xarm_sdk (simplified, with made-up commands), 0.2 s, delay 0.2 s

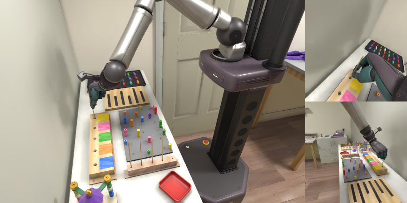R 669 -28 101, 33 7 -94, 20 -98 0, 0, tips 15 40 125, 16 54 126, 6 44 69, -10 41 61, -21 41 55. Base. Camera 614 699 611, -23 -78 -59, -96 29 -1
arm.set_servo_cartesian([668.7, -28.0, 101.4, 179.9, -19.9, 11.7])
arm.set_gripper_position(0)
arm.move_thumb(15.1, 40.1, 124.8)
arm.move_index(16.3, 54.1, 125.6)
arm.move_middle(6.3, 43.7, 68.6)
arm.move_ring(-9.6, 40.9, 60.8)
arm.move_little(-21.1, 40.5, 55.1)
base.move(0.0, 0.0, 0.0)

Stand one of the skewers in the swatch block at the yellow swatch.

arm.set_servo_cartesian([668.6, -25.3, 94.6, 178.3, -20.3, 12.3])
arm.move_thumb(15.6, 46.0, 123.0)
arm.move_index(16.5, 48.7, 123.5)
arm.move_middle(6.3, 43.7, 69.0)
arm.move_ring(-9.7, 41.0, 60.6)
arm.move_little(-20.7, 40.6, 55.0)
base.move(-0.1, 0.0, 0.0)
